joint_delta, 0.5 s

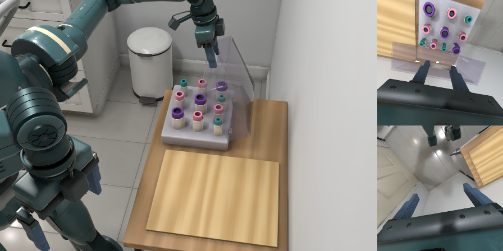R joints 141 26 -109 89 -45 97 -122, 404 -104 442, 0 0 -100, 0 100 0, 110. L joints 93 110 -76 108 90 -93 20, 293 572 259, 21 8 -97, -38 92 0, 50. Torso joints 404. Base. Camera 765 -342 1040, -36 59 -72, 86 52 0

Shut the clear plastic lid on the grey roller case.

R500499500500500499501500 L502670395660490555493494 T501 B500500500
